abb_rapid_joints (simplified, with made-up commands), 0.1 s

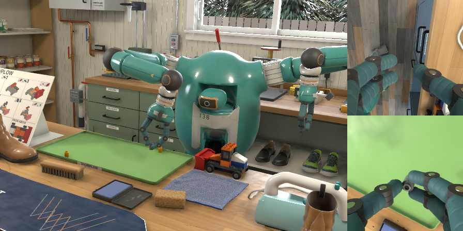R joints 101 55 -84 97 92 -96 -32, 480 -201 91, 2 -28 -96, -7 96 -28, 6, tips 0 -12 145, 12 12 146, -12 11 146. L joints 106 89 -83 113 -71 89 25, 401 314 172, 0 0 -100, 94 -35 0, 18, tips 0 18 146, 12 -18 147, -12 -16 147. Torso joints 479. Base. Camera 1728 71 541, -95 -15 -26, -17 99 4
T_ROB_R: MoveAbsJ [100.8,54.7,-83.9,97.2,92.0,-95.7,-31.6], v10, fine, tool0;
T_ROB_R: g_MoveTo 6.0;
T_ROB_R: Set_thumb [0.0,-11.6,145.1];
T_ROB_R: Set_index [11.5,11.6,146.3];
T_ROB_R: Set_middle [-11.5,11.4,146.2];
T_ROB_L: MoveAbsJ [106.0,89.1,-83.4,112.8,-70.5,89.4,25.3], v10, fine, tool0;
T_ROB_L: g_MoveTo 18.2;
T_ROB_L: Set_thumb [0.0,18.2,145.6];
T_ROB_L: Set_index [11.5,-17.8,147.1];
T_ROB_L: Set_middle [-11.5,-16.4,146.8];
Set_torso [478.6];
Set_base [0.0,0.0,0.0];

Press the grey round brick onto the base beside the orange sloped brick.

T_ROB_R: MoveAbsJ [104.4,48.8,-83.3,99.5,93.7,-96.0,-31.4], v400, fine, tool0;
T_ROB_R: g_MoveTo 0.0;
T_ROB_R: Set_thumb [0.0,-5.7,143.0];
T_ROB_R: Set_index [11.5,7.1,144.8];
T_ROB_R: Set_middle [-11.5,7.0,144.7];
T_ROB_L: MoveAbsJ [106.1,89.2,-83.3,112.9,-70.5,89.4,25.4], v10, fine, tool0;
T_ROB_L: g_MoveTo 18.6;
T_ROB_L: Set_thumb [0.0,18.1,145.7];
T_ROB_L: Set_index [11.5,-17.5,147.0];
T_ROB_L: Set_middle [-11.5,-16.6,146.2];
